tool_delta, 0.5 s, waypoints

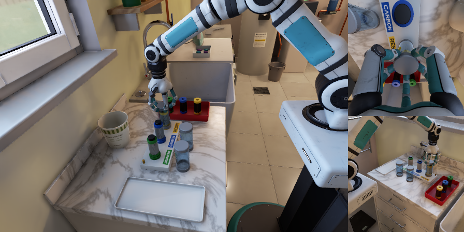R -90 496 764, 0 100 0, -36 0 93, 50, tips 0 -33 145, 31 -11 146, 20 26 146, -19 27 146, -32 -9 146. Base. Camera 650, -5 59 81, 100 8 0

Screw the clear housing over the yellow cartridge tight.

R499500499500500622485t500532482i458514470m474465471r524466472l543510471 B500500500
